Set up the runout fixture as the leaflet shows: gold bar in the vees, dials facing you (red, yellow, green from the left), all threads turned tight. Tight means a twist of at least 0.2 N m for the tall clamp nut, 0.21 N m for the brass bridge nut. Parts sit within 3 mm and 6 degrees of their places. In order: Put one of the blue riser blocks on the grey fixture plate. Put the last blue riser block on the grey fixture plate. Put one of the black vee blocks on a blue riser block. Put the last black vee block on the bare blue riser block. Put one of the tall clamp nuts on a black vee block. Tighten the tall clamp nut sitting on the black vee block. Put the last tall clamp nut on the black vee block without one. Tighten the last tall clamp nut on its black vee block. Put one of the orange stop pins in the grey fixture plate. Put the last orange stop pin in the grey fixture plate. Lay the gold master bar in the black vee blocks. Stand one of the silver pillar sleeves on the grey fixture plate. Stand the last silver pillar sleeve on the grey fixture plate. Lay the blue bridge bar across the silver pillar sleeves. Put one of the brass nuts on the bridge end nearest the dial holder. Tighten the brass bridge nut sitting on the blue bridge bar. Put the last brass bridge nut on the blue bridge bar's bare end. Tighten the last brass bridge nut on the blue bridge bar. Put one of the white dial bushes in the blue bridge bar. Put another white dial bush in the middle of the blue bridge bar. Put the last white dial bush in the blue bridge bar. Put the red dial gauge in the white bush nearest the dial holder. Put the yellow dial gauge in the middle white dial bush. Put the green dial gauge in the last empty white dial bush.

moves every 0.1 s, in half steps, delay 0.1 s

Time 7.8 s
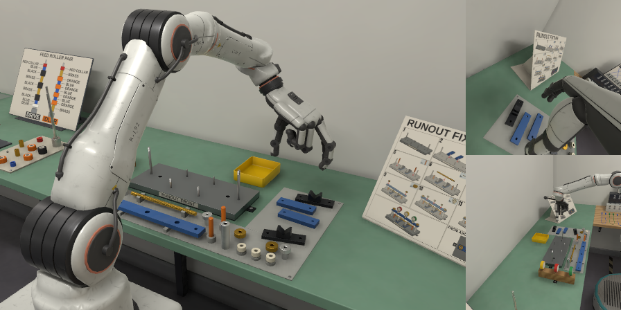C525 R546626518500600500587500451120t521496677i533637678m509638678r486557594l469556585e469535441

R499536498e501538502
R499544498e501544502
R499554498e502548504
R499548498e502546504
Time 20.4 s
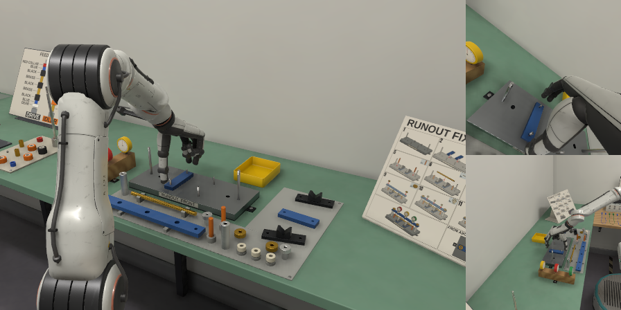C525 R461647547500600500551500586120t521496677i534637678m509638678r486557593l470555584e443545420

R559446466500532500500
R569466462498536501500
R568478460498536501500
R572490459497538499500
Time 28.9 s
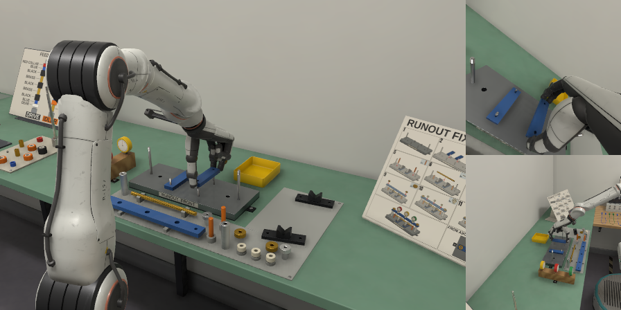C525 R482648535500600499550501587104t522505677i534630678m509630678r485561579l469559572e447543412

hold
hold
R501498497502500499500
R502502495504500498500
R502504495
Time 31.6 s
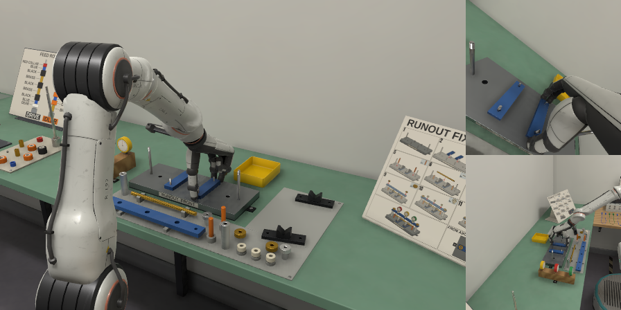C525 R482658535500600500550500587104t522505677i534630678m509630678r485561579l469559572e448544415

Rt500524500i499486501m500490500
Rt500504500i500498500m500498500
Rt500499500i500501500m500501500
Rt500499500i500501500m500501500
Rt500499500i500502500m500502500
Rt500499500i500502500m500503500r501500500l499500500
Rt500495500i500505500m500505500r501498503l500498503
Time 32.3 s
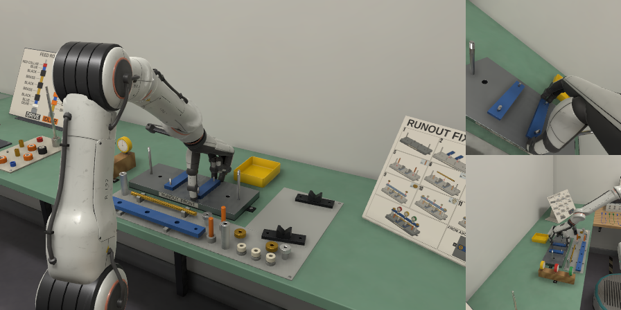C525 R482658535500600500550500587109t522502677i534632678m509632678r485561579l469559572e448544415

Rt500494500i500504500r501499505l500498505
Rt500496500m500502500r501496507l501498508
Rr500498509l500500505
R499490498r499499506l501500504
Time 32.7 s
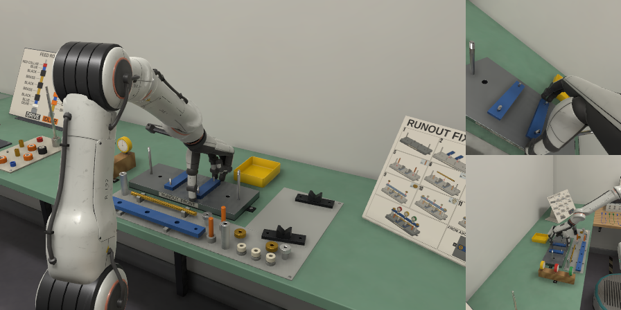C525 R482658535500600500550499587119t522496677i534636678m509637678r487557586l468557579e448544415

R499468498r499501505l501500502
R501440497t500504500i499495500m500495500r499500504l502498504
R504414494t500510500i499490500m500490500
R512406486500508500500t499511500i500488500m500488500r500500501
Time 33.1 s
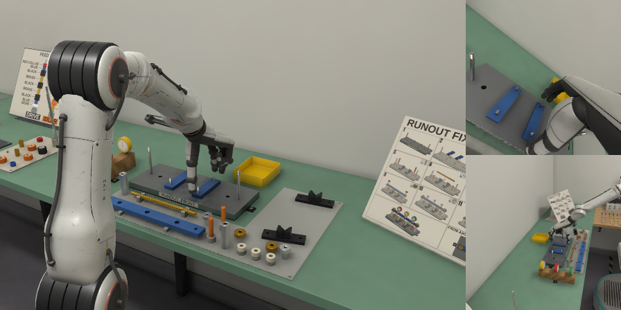C525 R482649535500600501550499587113t522499677i534633678m509634678r486557594l470556583e447543412

R530418468500522500500t499511500i500488500m500488500l500500501
R542440452500532500500t500510500i500488500m500488500
R548462445498536501500t500510500i500488500m500488500
R550476444498536501500t500509500i500488500m500488500
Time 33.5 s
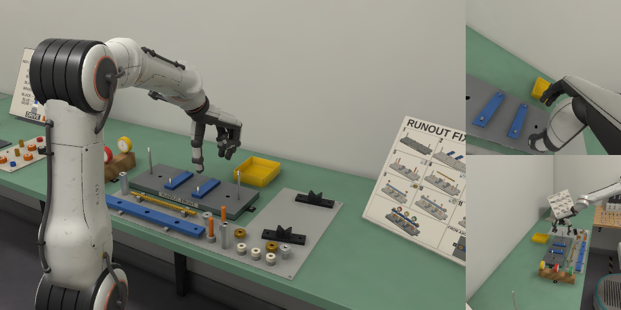C525 R489633528500600502565499576083t521513677i534616678m509617678r486557594l470555585e445541403

R553486445497536499500t500510500i500488500m500488500
R552490443497538499500t500510500i500494500m500490500
R550496444497538499500t500510500i500495500m500495500
R551498446497536499500t500500499i500498500
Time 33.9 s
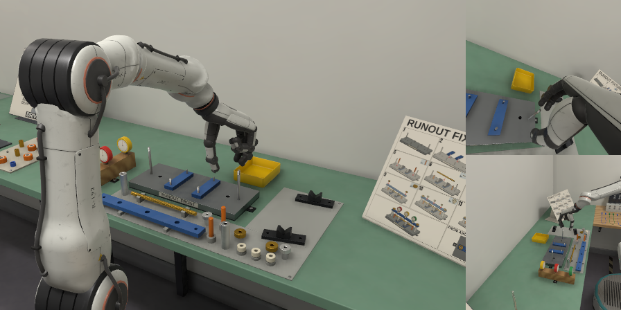C525 R500630516500600502583499555056t521525677i534604678m509602678r486557594l470555585e444540397

R551500446497536499500t501510498i499491499m500493498r500500497l501500498
R550500444497536499500t500503500i500498500m500499500r500500499l501500500
R550502444497536499500t500503500r500500501
R551502446497538499500t500505500i500499500m500499500r500501500l500501500
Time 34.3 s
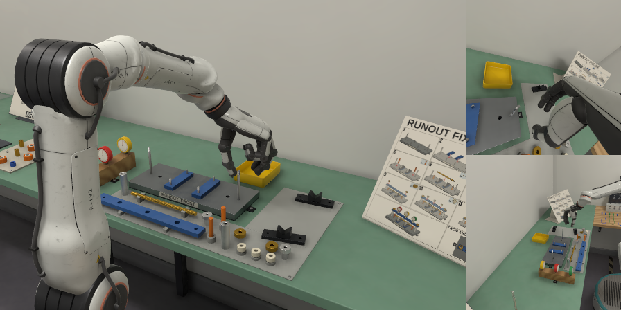C525 R511630504500600501595500531045t522532676i533599678m509599677r486557593l470555584e444539395

R551504446498538501500t500501500i500501500m500501500r500500501l500500501
R550508444498538501500
R550514444497538499500
R551522446497536499500
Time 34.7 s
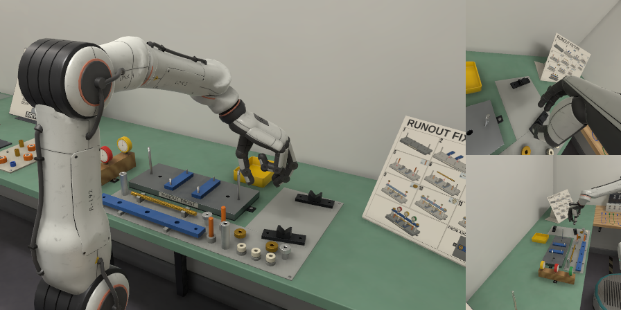C525 R522631493499600502600501503046t522533676i533600678m509601678r486557594l470555585e445539396

R551532446496536500500
R544546451496534500500
R531562465497524499500
R518572477499514498500
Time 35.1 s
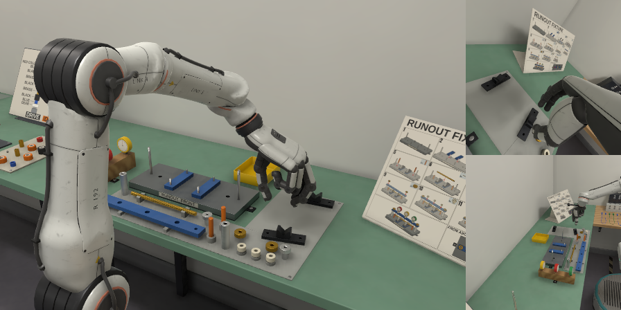C525 R532639482499600501597501477046t522533676i533600678m509601678r486557594l470555585e448540400

R509562490
R501540497
R497520499
hold
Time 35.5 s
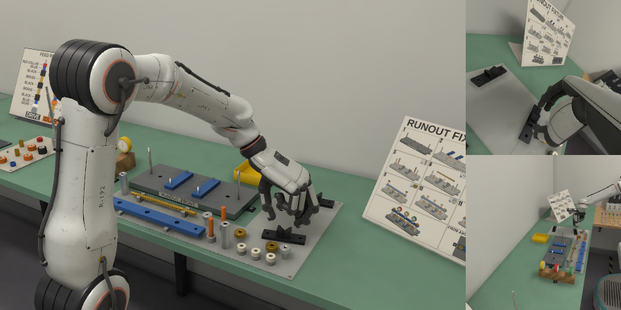C525 R534650480499600500596501473046t522533676i533600678m509601678r486557594l470555585e452541404

hold
R499512498
R499528498498500501500
R499532498
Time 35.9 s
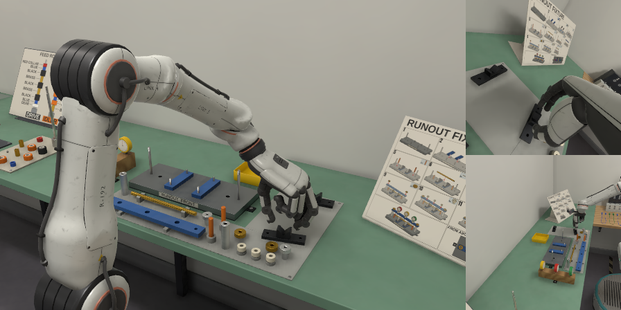C525 R534653480499600500596501474046t522533676i533600678m509601678r486557594l470555585e452542405

R500526500
R500518500
R499514498
hold
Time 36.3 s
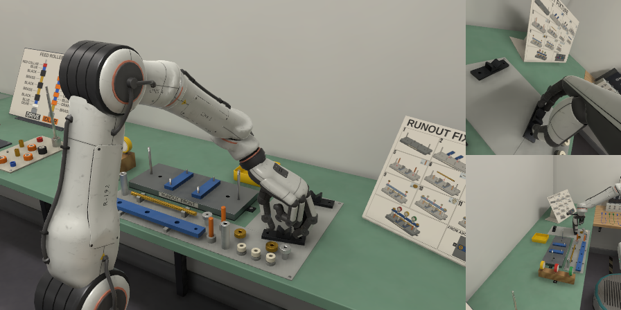C525 R534658481499600499596501474046t522533676i533600678m509601678r486557594l470555585e454542408

hold
hold
Rt500504500i500495500m500496500
hold
Ri500495500m500496500
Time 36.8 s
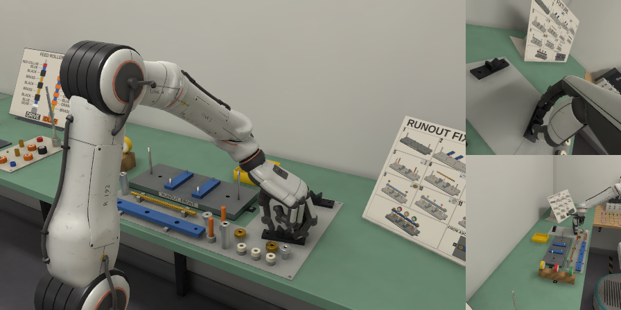C525 R534659480499600499596501474046t522533676i533600678m509601678r486557594l470555585e454543408

Rt499503500i500495500m500496500
Ri500495500m500496500
Rt500503500i500501500m500496500
Rt500503500m500501500
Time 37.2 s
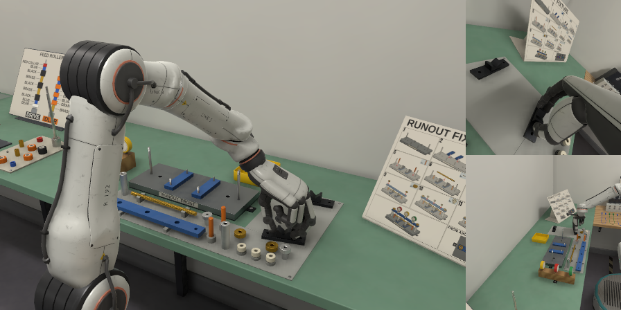C525 R534659480499600499596500474035t521538676i534594678m509595678r486557594l470555585e454543408

Rt500499500i500497499m500499500
R499500498t501508498i499492498m499495498r500500497l500500498
Rt502517496i499488498m499490497r500500496l501500496
Rt502523494i498486497m499488496r500500496
Rr500500496l501501496
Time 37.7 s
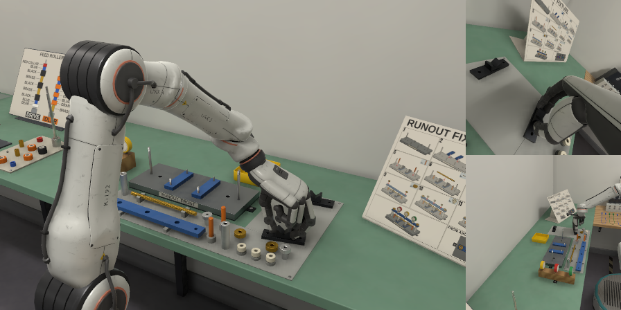C525 R534659480499600499596501474031t521540676i534593678m509593677r486557592l470555583e454543408

R497490499t502523493i498486496m500489496r500500496l501501496
R497470499r500500496
R495444504502498499500r500501496l500501497
R486420513502492499500r500501496l500501497
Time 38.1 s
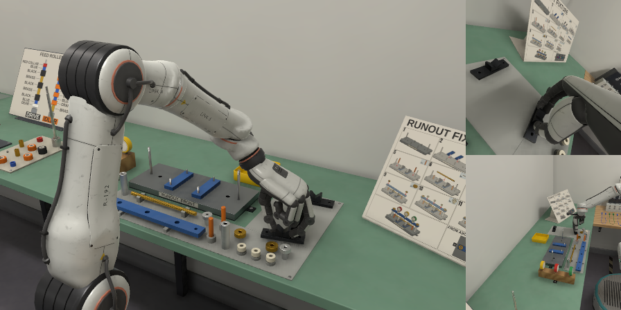C525 R534657480499600499596501474030t521541676i533592678m509592678r486557587l470556578e453542407

R472410525500486500500
R457414538500478500500r499501497l500501497
R448428551500472500500
R439440556500468500500r499502498l500501498
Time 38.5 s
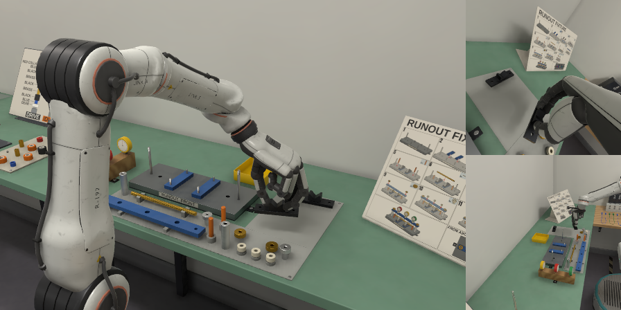C525 R528639486500600500599500484030t521541676i534592678m509592678r486558582l470558574e448540400

R434452560501466502500
R434462559501466502500r500502498l500501499
R433470561501464502500
R433476563501464502500
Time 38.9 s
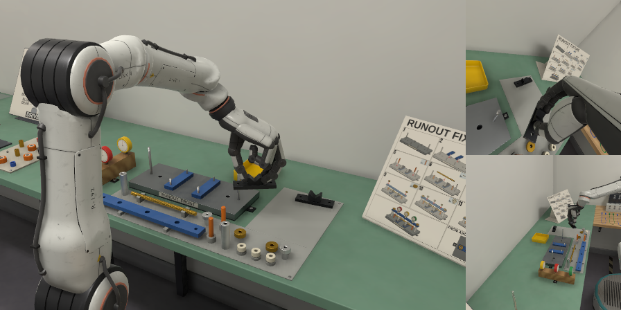C525 R514629499500600499600500509030t521541676i534592678m509592678r486560580l469559573e445540397

R435484562501464502500
R433490561503464501500
R434494560503466503500
R433496561503464503500
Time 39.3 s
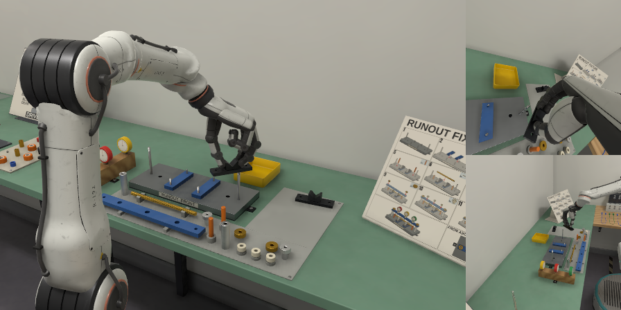C525 R499626513501600498593500536030t521541676i534592678m509592678r486560579l469560572e444540399

R433498561503464501500
R433502561503464501500
R435506562503466503500
R435512562503466503500
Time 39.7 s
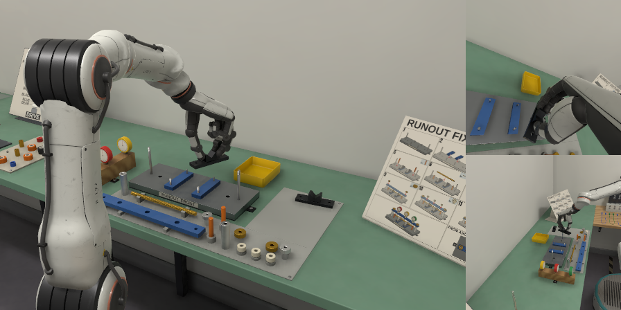C525 R484626526501600498580500559030t521541676i534592678m509592678r486560579l469560572e443540403

R433520561503464501500
R433530561503464501500
R441540555503468503500
R453550544503474503500
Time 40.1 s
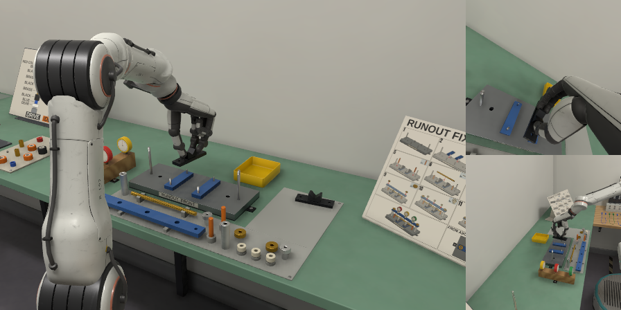C525 R470630538501600498564501577030t521541676i534592678m509592678r486560579l469560572e443542411

R467550529503484503500
R484544513503492503500
R497530503
R502510499
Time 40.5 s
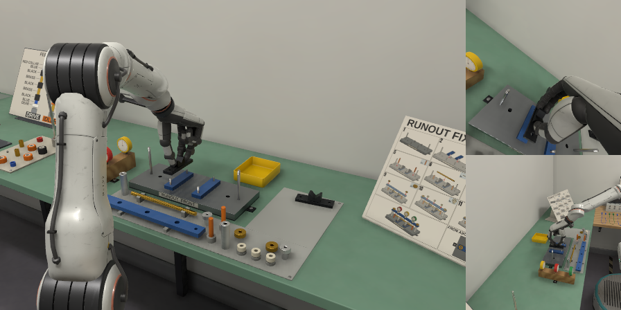C525 R461642547500600498550501587030t521541676i534592678m509592678r486560579l469560572e443545419

hold
R501496497
hold
hold
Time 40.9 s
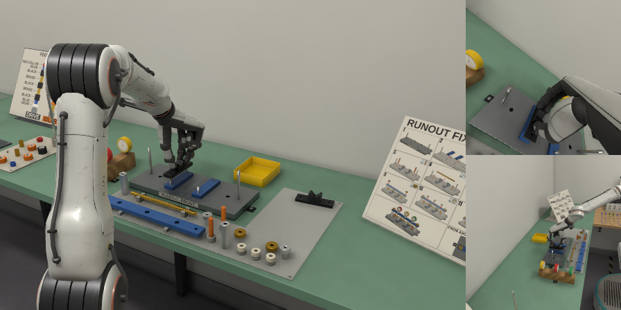C525 R461644548500600499550501587030t521541676i534592678m509592678r486560579l469560572e443545419

hold
R503496497
hold
hold
R501494497
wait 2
R501498497501500502500
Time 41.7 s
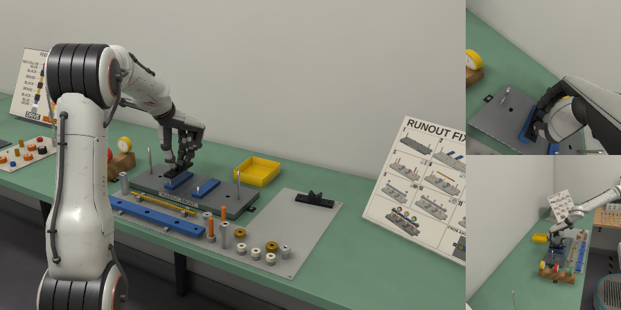C525 R461644548499600499550501586030t521541676i534592678m509592678r486560579l469560572e443545419

R501502497
R501506497501502502500
R501506497
R501504497
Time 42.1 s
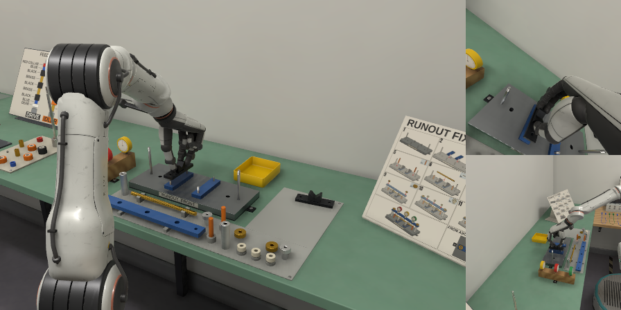C525 R461646548498600500551501586030t521541676i534592678m509592678r486560579l469560572e443545419

R501504497
R501504497
R500504496
R500504496
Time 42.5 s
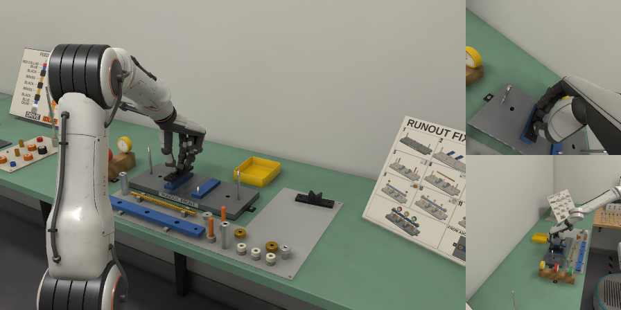C525 R461648548498600500551501586030t521541676i534592678m509592678r486560579l469560572e443546420

R501506497
R501506497
R501506497
R501504497
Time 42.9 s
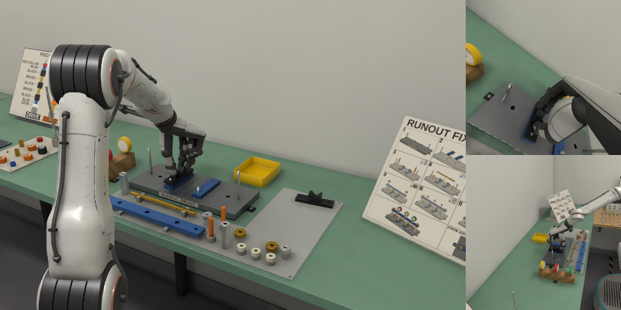C525 R461650548498600500551501586030t521541676i534592678m509592678r486560579l469560572e443546421

R501504497
hold
hold
R501502497t501518495i499490497m500493498r500501500
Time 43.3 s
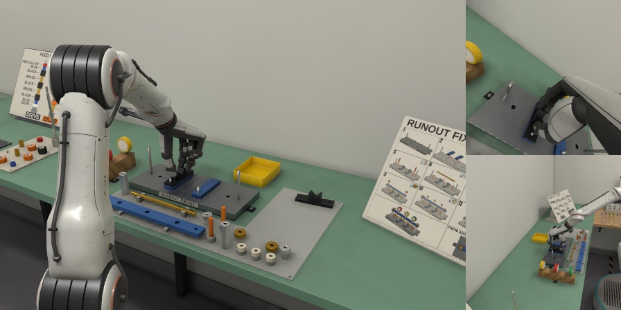C525 R461651548498600500551501586030t521540676i534592678m509592677r486560579l469560572e443546421

Rt500506499i500496499m500497499
Rt500499500i500501500m500501500r500499500
Rt500499500i500501500m500501500r500499500
Rt500499500i500502500m500502500
Rt500498500i500502500m500502500
Rt500496500i499504500m500504500
hold
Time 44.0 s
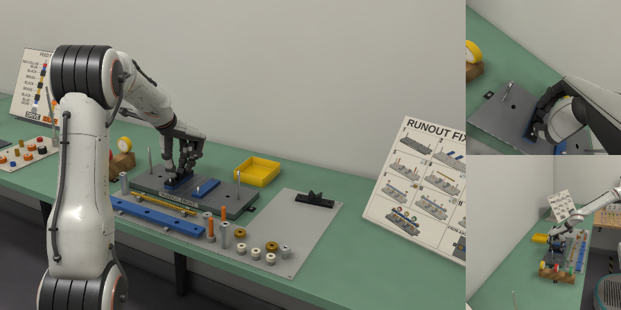C525 R461652548498600500551501586036t521538676i534595678m509595678r486560580l469560572e443546422

Ri500503500r500500502l500499502
hold
R500494496t500496500i500503500m500502500r500499503l500499502
R505472496500502500500t501494500r500497504l500499502
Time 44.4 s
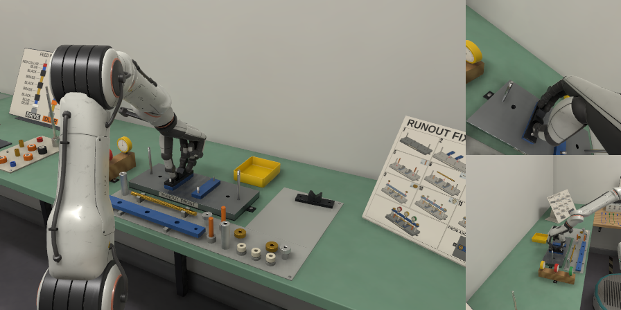C525 R461652548498600500551501586041t521536676i533598678m509598678r486560581l468559574e443546422

R515452494500506500500t501494501m500502500r500496505l502497505
R545452488500518500500t500498501r500499508l501499504
R574468479500530500500t500501500
R588486478500534500500r500501505l500500502
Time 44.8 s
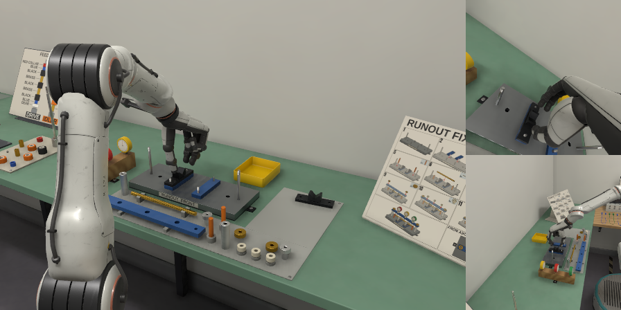C525 R466644547498600500557501582049t522530677i533601678m509600678r486556588l469556578e444545419

R590494477500536500500l500500502
R590498477497538499500r500500502l500500502
R590498477497536497500l501500502
R592500476498536496500l501500502
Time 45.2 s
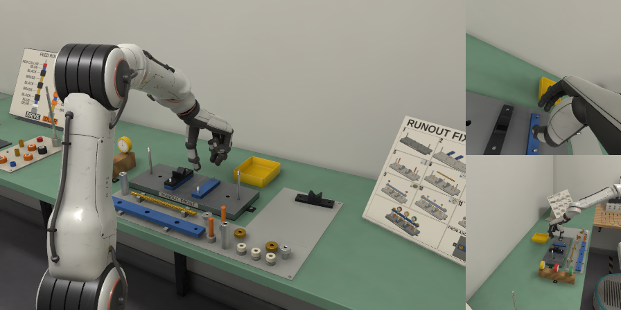C525 R485642542497600500577502564047t522532676i533601678m509600678r486557593l469557581e447546420

R590500477499536498500l500500502
R592500476499538498500l500499502
R590498477499538498500
R590500477498538496500l501499501
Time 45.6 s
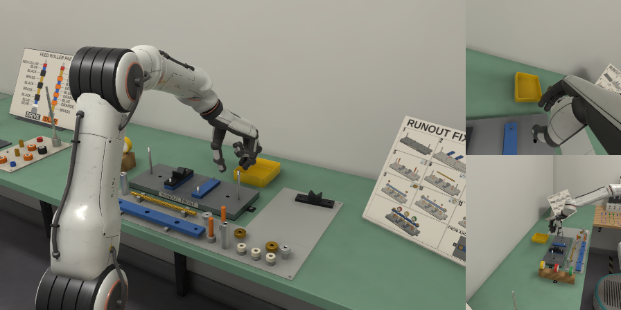C525 R505643538497600500591502540047t522532676i533601678m509600678r486557594l469556583e451548424

R593500478498538496500
R590500477499536498500
R590498477499536498500
R590498477499538498500
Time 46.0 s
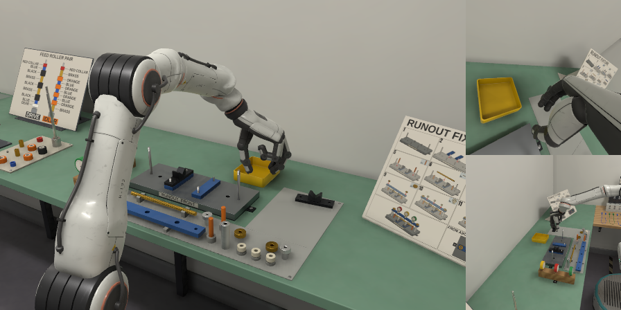C525 R525643533498600500599502513047t522532676i533601678m509600678r486557594l470555584e458552430

R588500478498536496500
R590502477498536496500
R591506479499536498500
R583516480497534499500
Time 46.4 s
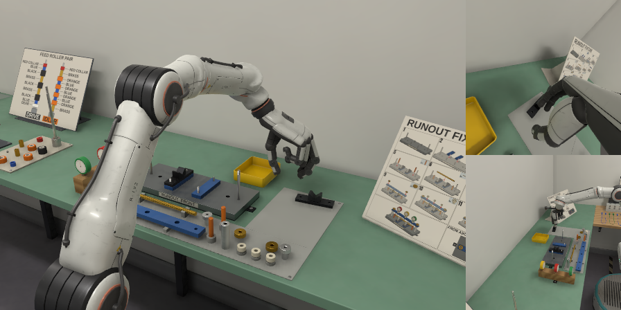C525 R544643529499600500599501485047t522532676i533601678m509600678r486557594l470555584e466559437

R570526481497530499500
R549534488499520498500
R527534493501510497500
R511520495
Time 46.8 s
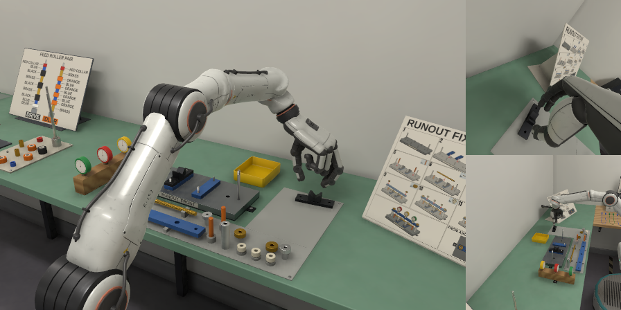C525 R560648526498600500593501463047t522532676i533601678m509600678r486557594l470555584e475570444

hold
hold
hold
hold
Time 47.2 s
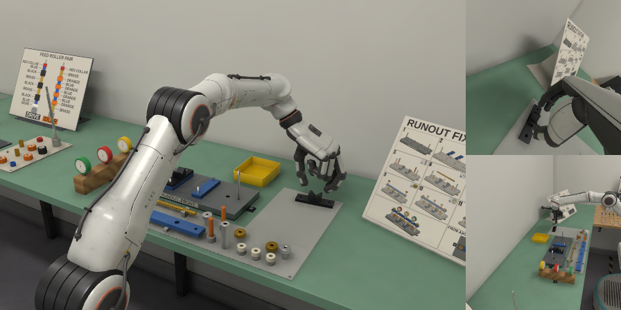C525 R561651525499600500593501462047t522532676i533601678m509600678r486557594l470555584e476571445

hold
R497498499
hold
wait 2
R499514498500502500500
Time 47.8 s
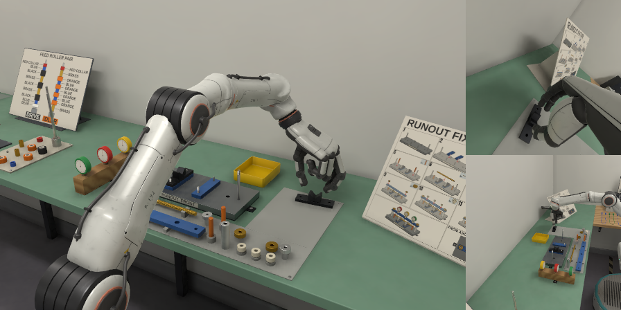C525 R561651525500600500593500462047t522532676i533601678m509600678r486557594l470555584e476571445

R499528498
R500532500
R500524500
R499518498
